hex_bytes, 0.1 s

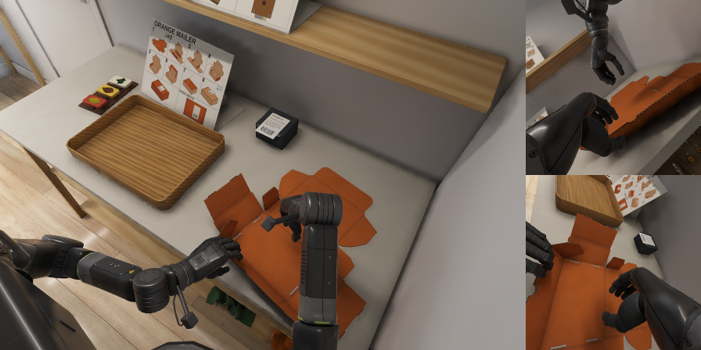R 78 755 420, 3 99 -12, -29 12 95, 37, tips 15 21 124, 21 73 126, 4 73 125, -12 73 122, -28 75 109. L -75 816 356, 41 85 34, -65 53 -54, 31, tips 15 -22 125, 21 -68 125, 4 -68 125, -12 -69 122, -28 -70 109. Base. Camera 894, 1 78 62, 100 -1 0

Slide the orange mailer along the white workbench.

8008008008008008009D68008008008008008008008008008008008008008008007FF7F7868800800800C4F8017EE8008008258008008218008008248007FF822800800800800
